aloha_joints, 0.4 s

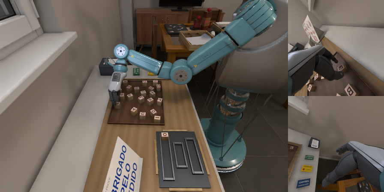R joints 131 0 -84 81 -96 95 -99, 477 74 448, 0 0 -100, 100 0 0, 96, tips 15 -12 123, 21 106 124, 4 106 125. L joints 44 16 11 70 -33 -107 83, 500 517 65, 0 1 -100, 37 -93 -1, 22, tips 15 -21 124, 15 -72 126, 7 -44 74. Torso joints 280. Base. Camera 83 921 555, 42 -65 -64, -84 -54 -1
[0.771, 0.286, 0.194, 1.215, -0.569, -1.868, 1.448, 0.22, 0.015, -0.021, 0.124, 0.015, -0.072, 0.126, 0.007, -0.044, 0.074, 2.282, -0.003, -1.470, 1.411, -1.669, 1.655, -1.733, 1.00, 0.015, -0.012, 0.123, 0.021, 0.106, 0.124, 0.004, 0.106, 0.125, 0.280, 0.000, 0.000, 0.000]

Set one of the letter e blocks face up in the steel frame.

[0.756, 0.282, 0.205, 1.194, -0.561, -1.834, 1.464, 0.14, 0.015, -0.026, 0.124, 0.015, -0.066, 0.126, 0.007, -0.044, 0.075, 2.282, -0.003, -1.470, 1.411, -1.669, 1.655, -1.733, 1.00, 0.015, -0.012, 0.123, 0.021, 0.106, 0.124, 0.004, 0.106, 0.125, 0.280, 0.000, 0.000, 0.000]
